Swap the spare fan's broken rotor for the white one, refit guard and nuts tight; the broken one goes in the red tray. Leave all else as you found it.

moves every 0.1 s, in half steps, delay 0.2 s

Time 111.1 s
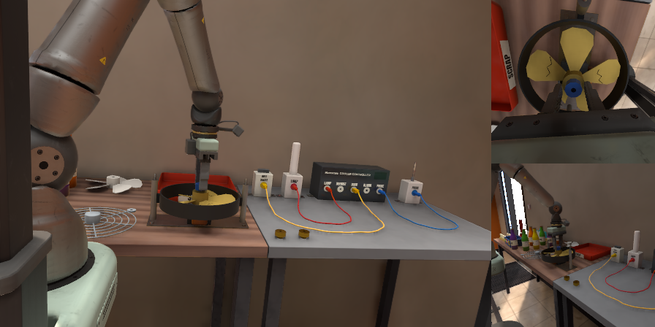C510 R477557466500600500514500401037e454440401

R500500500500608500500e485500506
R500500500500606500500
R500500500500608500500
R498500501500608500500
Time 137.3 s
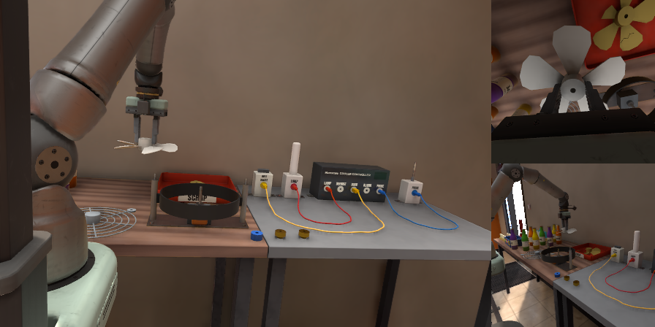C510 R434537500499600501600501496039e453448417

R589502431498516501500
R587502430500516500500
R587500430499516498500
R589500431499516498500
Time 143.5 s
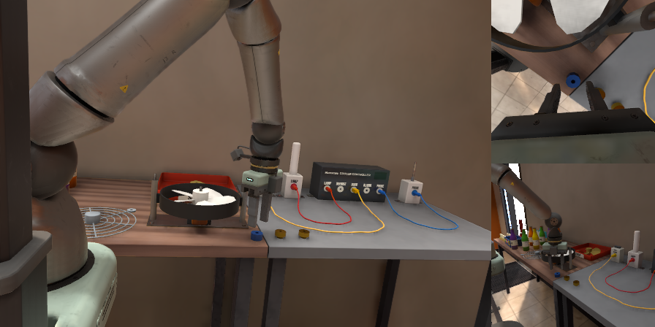C510 R514573446500600500558500582043e490454383

R500526500
R500518500
R500510500
R500506500
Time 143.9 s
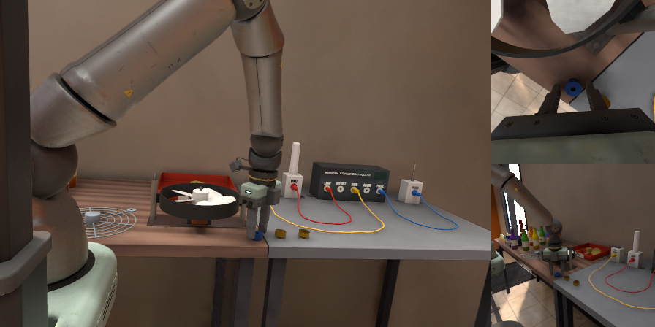C510 R514579446500600500557500582043e492457385

hold
hold
R502500499500500500460
R502500499500500500460
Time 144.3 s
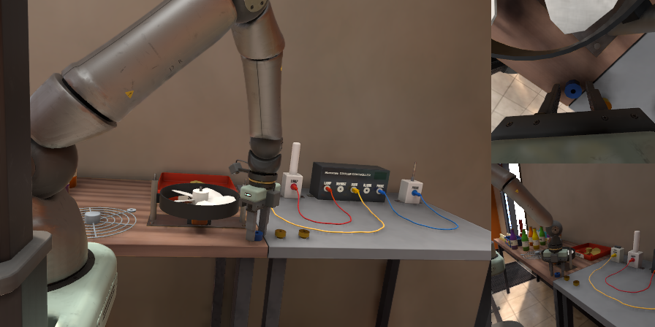C510 R514580446500600500557500582043e493457386

R500500500500500500465
hold
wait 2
R500482500
R500460500
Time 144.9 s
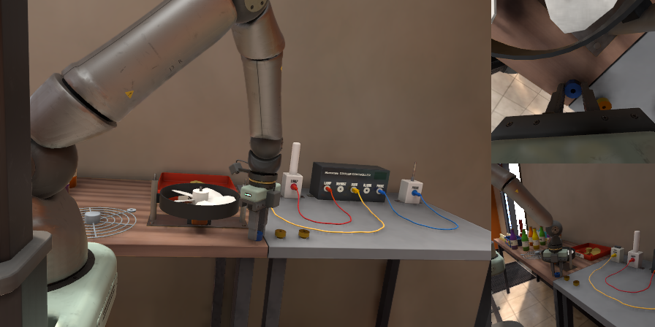C510 R514580446500600500557500582027e493458386

R500434500500498500500
R498414501500490500500
R492402503500458500500e470468457
R484402509500426500500
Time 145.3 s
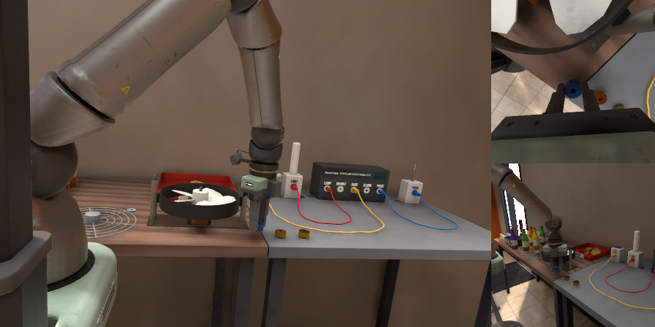C510 R514569446500600500556500583027e487451381

R468414517500410500500
R446430528500404500500
R427456539500406500500
R415480546498412501500e510508510
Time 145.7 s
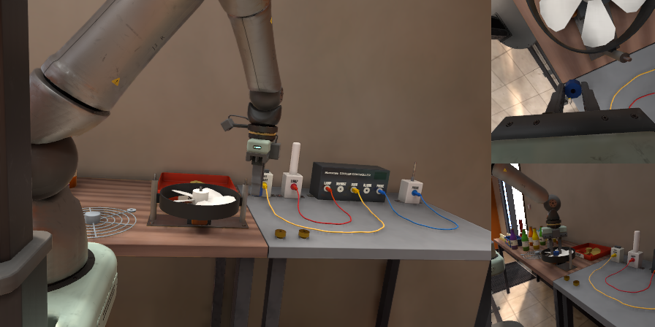C510 R509548449500600501502499600027e482446374

R408496551498416501500e518516521
R409506548501418502500e521518532
R415520543501418502500e528526537
R432532536500420500500e533534540
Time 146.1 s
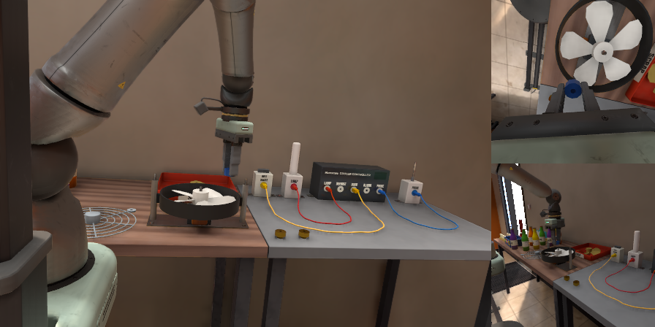C510 R492544458500600500445500584027e483448376

R458538524500438500500
R480534510501460502500
R494520502501482502500
hold
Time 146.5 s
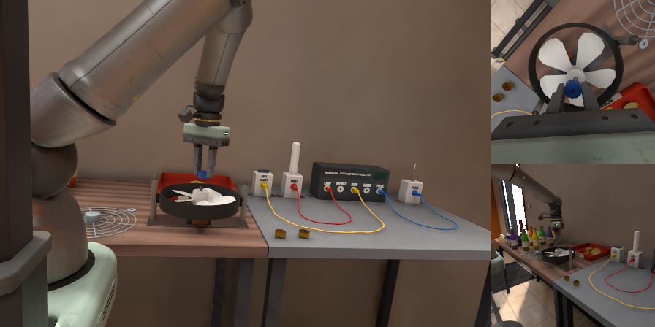C510 R477551466500600500407500537027e491455385

R500500500500500500500
hold
hold
R502506499
R502510499
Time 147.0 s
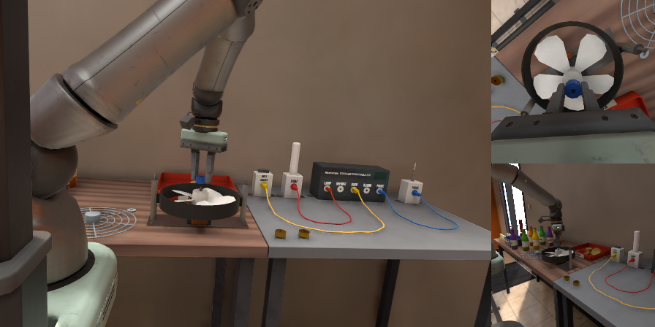C510 R476553466500600500405500532027e491456385

R502512499
R502512499
R500512500
R500510500
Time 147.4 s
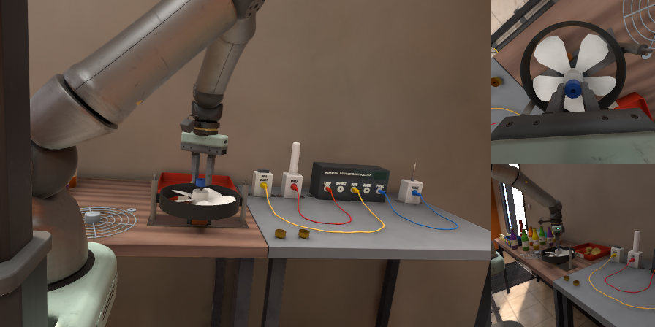C510 R477555466500600500405500532027e492456386

R500508500
R500506500
hold
hold
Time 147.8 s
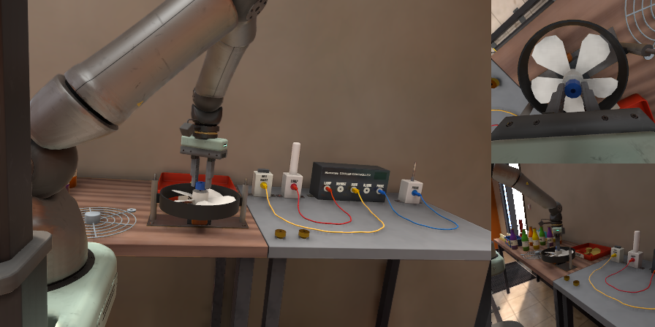C510 R477557466500600500405500532027e492457387

R502502499499546498500
R500502500499592498500
R500502500500608500500
R500502500500608500500e458470514
